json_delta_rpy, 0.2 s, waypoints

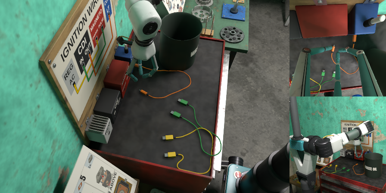R 658 -90 97, 9 -7 -99, -51 -86 2, 18, tips 0 -29 199, 7 4 199, -7 4 200. Camera 457 484 857, 17 -53 -83, -96 -29 -1

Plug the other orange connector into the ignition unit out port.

{"arm": {"position": {"x": -7.8, "y": 14.0, "z": -20.4}, "rotation": {"roll": 0.5, "pitch": 1.7, "yaw": -3.3}, "thumb": {"thumb_x": 0.0, "thumb_y": 0.1, "thumb_z": 0.0}, "index": {"index_x": -0.4, "index_y": -0.1, "index_z": 0.0}, "middle": {"middle_x": 0.2, "middle_y": 0.0, "middle_z": -0.1}}}
